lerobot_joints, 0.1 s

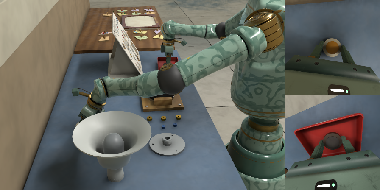R joints 47 35 -35 76 86 -117 37, 537 -340 17, 0 0 -100, -35 94 -1, 57. L joints 71 39 -82 55 75 -48 -138, 681 365 16, 52 2 -85, 5 -100 1, 56. Torso joints 311. Base. Camera 86 1215 688, 32 -82 -47, -93 -36 -1
{"right_j1.pos": 47.0, "right_j2.pos": 35.3, "right_j3.pos": -34.9, "right_j4.pos": 75.6, "right_j5.pos": 85.7, "right_j6.pos": -116.7, "right_j7.pos": 36.7, "right_grip.pos": 52, "left_j1.pos": 71.1, "left_j2.pos": 38.6, "left_j3.pos": -82.0, "left_j4.pos": 55.4, "left_j5.pos": 74.7, "left_j6.pos": -48.4, "left_j7.pos": -138.0, "left_grip.pos": 51, "t1.pos": 311.4, "forward.pos": 0.0, "left.pos": 0.0, "turn_left.pos": 0.0}

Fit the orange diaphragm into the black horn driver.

{"right_j1.pos": 46.9, "right_j2.pos": 35.3, "right_j3.pos": -34.9, "right_j4.pos": 75.6, "right_j5.pos": 85.7, "right_j6.pos": -116.6, "right_j7.pos": 36.6, "right_grip.pos": 48, "left_j1.pos": 71.4, "left_j2.pos": 39.1, "left_j3.pos": -81.9, "left_j4.pos": 56.3, "left_j5.pos": 74.8, "left_j6.pos": -49.1, "left_j7.pos": -137.4, "left_grip.pos": 48, "t1.pos": 311.4, "forward.pos": -0.1, "left.pos": 0.0, "turn_left.pos": 0.0}
